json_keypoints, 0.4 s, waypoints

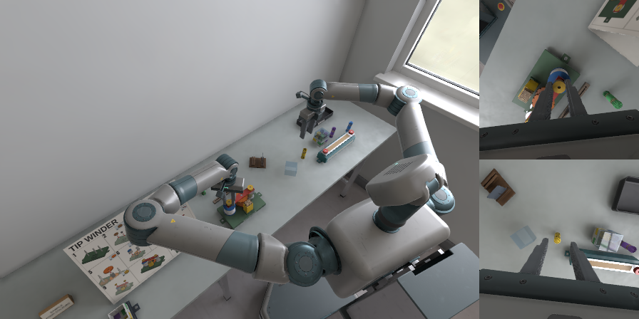R 641 -197 172, 0 0 -100, 27 -96 0, 48. L 469 295 104, 0 0 -100, 51 86 0, 26. Base. Camera -64 467 1077, 58 -25 -77, -40 -92 -1
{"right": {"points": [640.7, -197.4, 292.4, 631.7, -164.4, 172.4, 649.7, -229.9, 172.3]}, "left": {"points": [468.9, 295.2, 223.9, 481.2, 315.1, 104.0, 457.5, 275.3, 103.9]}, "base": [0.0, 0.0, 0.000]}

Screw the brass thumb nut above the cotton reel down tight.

{"right": {"points": [640.6, -197.6, 292.6, 631.6, -164.5, 172.7, 649.7, -230.0, 172.5]}, "left": {"points": [468.2, 295.1, 224.0, 483.8, 306.3, 104.0, 453.2, 283.3, 103.9]}, "base": [-0.1, -0.1, 0.000]}
